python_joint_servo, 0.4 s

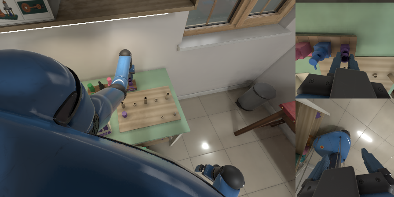R joints 7 -33 136 0 -103 -2, 230 -235 131, 0 0 -100, -8 -100 0, 94. L joints 28 37 52 0 -90 4, 576 483 115, -1 0 -100, 53 -85 0, 24. Torso joints 731. Base. Head 30 59. Camera 88 34 891, 44 26 -86, 50 -87 0
right.servo_j([0.127, -0.577, 2.369, -0.004, -1.793, -0.043])
right.gripper.move(0.094)
left.servo_j([0.493, 0.649, 0.911, -0.002, -1.571, 0.069])
left.gripper.move(0.024)
torso.move(0.731)
base.move(0.000, 0.000, 0.000)
head.move(0.525, 1.036)

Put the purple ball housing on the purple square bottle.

left.servo_j([0.496, 0.644, 0.890, 0.006, -1.535, 0.066])
left.gripper.move(0.014)
